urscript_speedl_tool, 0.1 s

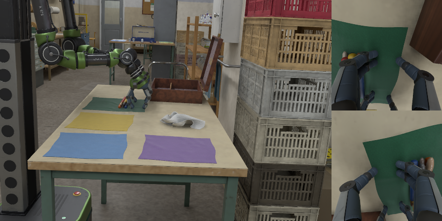R -117 419 1731, 0 100 0, -100 0 8, 40, tips 0 -29 145, 12 28 147, -12 29 147. L -115 419 1880, 0 100 0, 100 0 3, 39, tips 0 29 145, 12 -27 146, -12 -28 147. Base. Camera 1286, 1 25 97, 100 -5 0

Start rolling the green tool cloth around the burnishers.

speedl(in_tool([0.000, 0.000, 0.000, 0.00, 0.00, 0.00]), a=5) # right
rq_move(174) # right
set_thumb([0.000, 0.000, 0.000]) # right
set_index([0.000, 0.000, 0.000]) # right
set_middle([0.000, 0.000, 0.000]) # right
speedl(in_tool([0.000, -0.002, 0.003, 0.00, 0.00, 0.00]), a=5) # left
rq_move(175) # left
set_thumb([0.000, 0.000, 0.000]) # left
set_index([0.000, 0.000, 0.000]) # left
set_middle([0.000, 0.000, 0.000]) # left
set_base([0.000, 0.000, 0.00])
